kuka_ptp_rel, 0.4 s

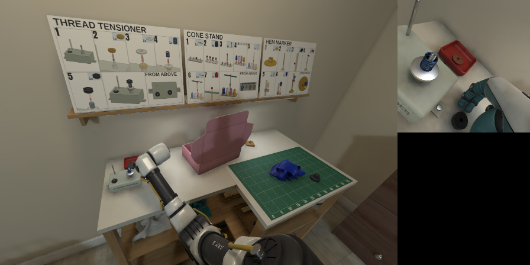R joints 34 13 87 4 -80 12, 605 -338 16, 0 0 -100, 97 -24 0, 42, tips 15 18 124, 24 75 125, 6 75 125, -10 40 66, -21 39 60. Torso joints 278. Base. Head -48 28. Camera 99 -72 599, 54 -66 -52, -74 -66 7

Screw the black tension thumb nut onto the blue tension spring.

GRIP(29.4)
SET_thumb({thumb_x 0.2, thumb_y 7.1, thumb_z 0.0})
SET_index({index_x 0.1, index_y -7.7, index_z 0.1})
SET_middle({middle_x 0.0, middle_y -8.6, middle_z 0.1})
